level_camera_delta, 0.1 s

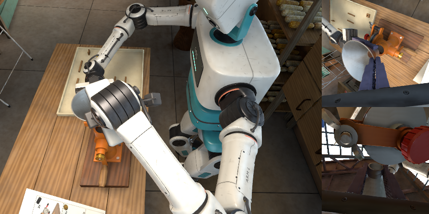R -148 583 378, 26 -17 -95, 97 0 26, 37. L -120 507 329, -26 85 45, 43 52 -74, 3. Base. Camera 835, 5 80 60, 100 -6 0

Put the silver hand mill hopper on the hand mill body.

R500500500500500500517 L500500500500500500497 B500500500
